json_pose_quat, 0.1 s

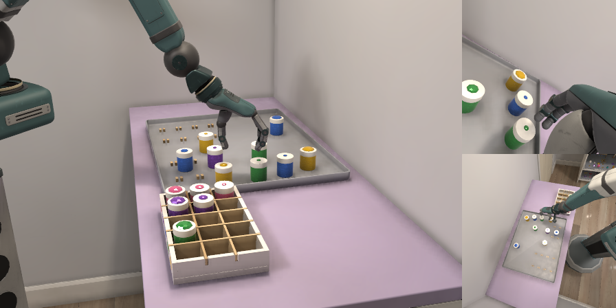R 347 -461 98, 9 -1 -100, 41 -91 5, 61, tips 15 8 124, 22 85 125, 4 85 125. Base. Camera -596 -1022 504, 79 49 -37, 52 -85 -2
{"arm": {"position": [0.347, -0.461, 0.098], "rotation": [0.015, 0.976, 0.213, 0.042], "gripper": 0.061, "thumb": [0.015, 0.008, 0.124], "index": [0.022, 0.085, 0.125], "middle": [0.004, 0.085, 0.125]}, "base": [0.000, 0.000, 0.000]}

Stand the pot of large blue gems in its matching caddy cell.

{"arm": {"position": [0.404, -0.446, 0.096], "rotation": [0.012, 0.959, 0.281, 0.031], "gripper": 0.062, "thumb": [0.015, 0.008, 0.125], "index": [0.022, 0.086, 0.125]}}
